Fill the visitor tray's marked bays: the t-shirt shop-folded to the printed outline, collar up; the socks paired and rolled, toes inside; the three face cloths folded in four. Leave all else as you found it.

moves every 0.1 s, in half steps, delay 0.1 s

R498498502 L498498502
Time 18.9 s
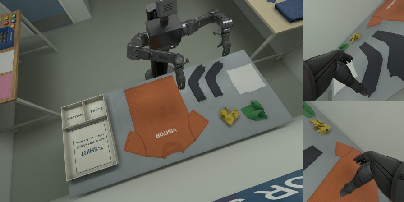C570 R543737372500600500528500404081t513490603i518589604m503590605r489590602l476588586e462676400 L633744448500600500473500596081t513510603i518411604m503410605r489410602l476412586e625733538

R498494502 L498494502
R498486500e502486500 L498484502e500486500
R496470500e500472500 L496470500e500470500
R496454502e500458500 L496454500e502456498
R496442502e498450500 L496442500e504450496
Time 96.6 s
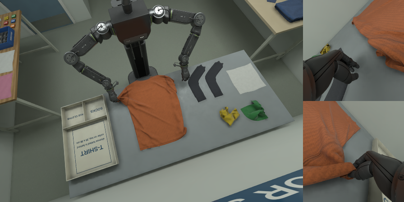C570 R404787359500600500531500405000t512532606i518544606m503542607r489538602l477540592e343697409 L557787408498600499470500595021t509478604i523445608m502444608r489444604l475441594e577698485

L479498490497500508500t502507500i497490498m502491498r501491499l502492498e498500484
L479498492497500508500i497496498m501497499
L479498492497500508500i498499498
L479498492497500508500t501499500i498501499
L479498492497500508500t501499500
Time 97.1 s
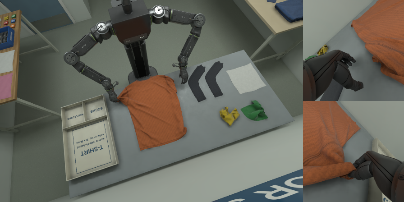C570 R404787359500600500531500405000t512532606i518544606m503542607r489538602l477540592e343697409 L552787405492600497470500595058t510496604i520425606m503426606r489426602l477425592e577698483

L479500494497500508500
L477500494499500508500
L477500492499500506500
L477502492498500504500t501499500i499501499
L477504492498500504500
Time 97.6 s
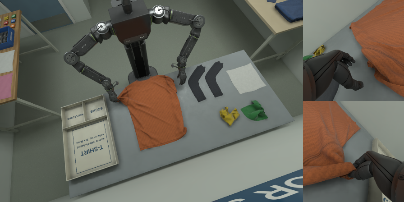C570 R404787359500600500531500405000t512532606i518544606m503542607r489538602l477540592e343697409 L547787403486599495470500595057t511495604i519426606m503426606r489426602l477424592e577699481

L477504494498500504500
L477504494498500504500
L477506494498500504500
L479506494498500504500
L481508494498500504500
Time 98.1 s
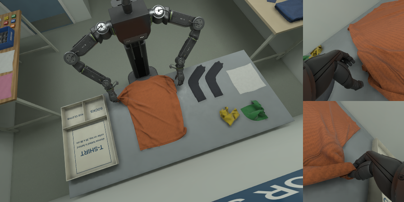C570 R404787359500600500531500405000t512532606i518544606m503542607r489538602l477540592e343697409 L542788402483598494470500595056t512495604i518427605m503426606r489426602l477424592e576702479

L482508496498500504500
L482512498
L484516498
L486518497
L486516497
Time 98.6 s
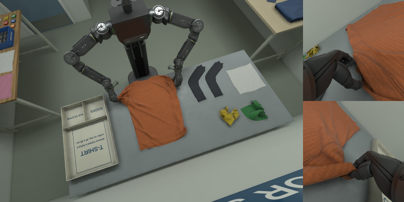C570 R404787359500600500531500405000t512532606i518544606m503542607r489538602l477540592e343697409 L538791400480598494470500595056t512495604i518427605m503426606r489426602l477424592e575704476

L484514498
L485512495
L486510497e494506484
L488506499e497502486
hold
